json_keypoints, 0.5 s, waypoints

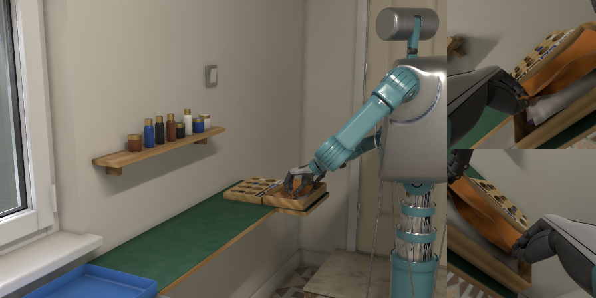R 441 -82 49, 31 0 -95, 95 -1 31, 0, tips 16 37 125, 23 48 125, 5 47 125. L 453 111 54, 26 -1 -97, -97 0 -26, 1, tips 15 -41 123, 21 -56 125, 4 -58 124. Base. Camera -273 2066 678, 46 -86 -21, -88 -47 -1
{"right": {"points": [403.2, -81.2, 162.9, 431.4, -81.5, 45.9, 450.4, -81.7, 52.2], "thumb": [15.9, 36.8, 124.9], "index": [23.0, 48.1, 125.0], "middle": [5.1, 46.8, 125.0]}, "left": {"points": [421.6, 111.8, 170.1, 442.7, 111.0, 51.5, 462.7, 111.0, 56.9], "thumb": [14.9, -40.9, 123.1], "index": [20.6, -55.7, 125.2], "middle": [4.3, -57.5, 124.3]}, "base": [0.0, 0.0, 0.000]}

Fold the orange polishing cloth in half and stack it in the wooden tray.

{"right": {"points": [402.5, -80.1, 164.1, 416.9, -80.7, 42.9, 459.4, -81.0, 56.2], "thumb": [15.0, 26.4, 124.1], "index": [21.6, 67.7, 124.8], "middle": [4.2, 67.1, 125.4]}, "left": {"points": [419.3, 111.5, 169.9, 427.9, 111.8, 47.9, 473.4, 111.5, 60.2], "thumb": [15.2, -25.3, 124.5], "index": [20.8, -67.4, 125.3], "middle": [4.3, -67.2, 125.3]}, "base": [0.0, 0.1, 0.000]}
